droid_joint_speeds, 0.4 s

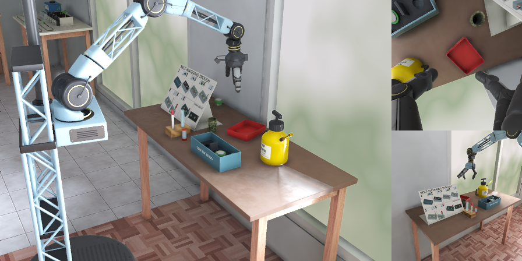R joints -16 45 -6 71 4 58 -64, 881 182 1082, 10 0 -100, 27 96 3, 76, tips 0 -51 176, 30 125 157, 0 49 178, -30 122 159. Torso joints 560. Base. Camera -65 -1912 1855, 30 86 -41, 94 -33 0

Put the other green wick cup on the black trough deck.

[0.00, 0.09, 0.05, -0.18, -0.02, 0.08, -0.11, 0.50, 0.000, 0.000, 0.000, 0.000, 0.000, 0.000, 0.000, 0.000, 0.000, 0.000, 0.000, 0.000, 0.000, 0.000, 0.000, 0.000]
